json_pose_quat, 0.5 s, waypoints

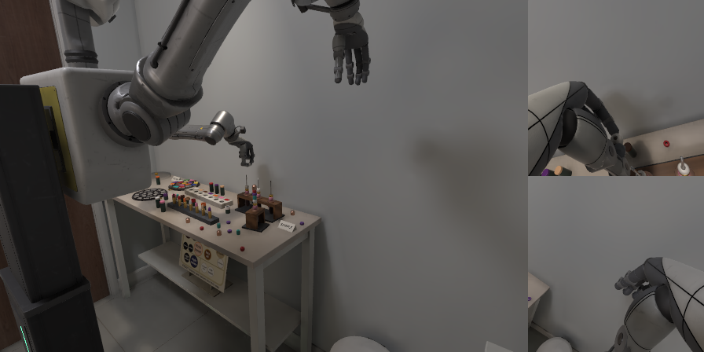R 500 -455 1337, 0 0 -100, 100 0 0, 104, tips 9 -10 133, 25 112 135, 7 113 135, -11 113 131. L 674 50 1004, 3 -17 -98, -98 -21 0, 4, tips 17 -36 123, 18 -65 123, 7 -47 72, -11 -45 65. Base. Camera -230 -766 1298, 75 60 -27, 62 -78 -2
{"right": {"position": [0.500, -0.455, 1.337], "rotation": [0.002, -0.707, -0.707, 0.000], "gripper": 0.104, "thumb": [0.009, -0.010, 0.133], "index": [0.025, 0.112, 0.135], "middle": [0.007, 0.113, 0.135], "ring": [-0.011, 0.113, 0.131]}, "left": {"position": [0.674, 0.050, 1.004], "rotation": [0.055, 0.775, -0.625, 0.067], "gripper": 0.004, "thumb": [0.017, -0.036, 0.123], "index": [0.018, -0.065, 0.123], "middle": [0.007, -0.047, 0.072], "ring": [-0.011, -0.045, 0.065]}, "base": [0.000, 0.000, 0.000]}

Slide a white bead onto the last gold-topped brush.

{"right": {"rotation": [0.001, -0.707, -0.707, 0.000]}, "left": {"position": [0.646, -0.092, 0.976], "rotation": [0.062, 0.730, -0.678, 0.063], "gripper": 0.000, "thumb": [0.017, -0.040, 0.122], "index": [0.019, -0.063, 0.122], "middle": [0.007, -0.047, 0.073], "ring": [-0.011, -0.045, 0.064]}}
